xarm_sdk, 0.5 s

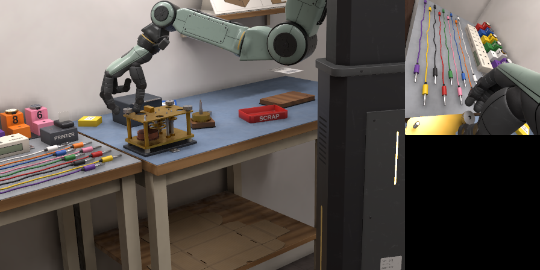R 350 507 115, 0 0 -100, 10 99 0, 34, tips 20 29 149, 30 81 150, 8 81 150, -13 49 80. Base. Camera -1268 537 510, 95 -14 -29, -15 -99 -4
arm.set_servo_cartesian([350.2, 507.5, 114.9, 179.9, -0.1, 174.0])
arm.set_gripper_position(249)
arm.move_thumb(20.3, 28.5, 149.3)
arm.move_index(30.4, 81.4, 150.3)
arm.move_middle(7.7, 81.4, 149.6)
arm.move_ring(-13.4, 48.5, 79.8)
base.move(0.0, 0.0, 0.0)

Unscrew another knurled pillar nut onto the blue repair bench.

arm.set_servo_cartesian([350.1, 500.9, 114.0, 179.9, -0.1, 181.7])
arm.set_gripper_position(170)
arm.move_thumb(19.3, 29.7, 149.2)
arm.move_index(30.4, 71.2, 149.8)
arm.move_middle(8.2, 72.9, 149.8)
arm.move_ring(-13.4, 48.5, 79.9)
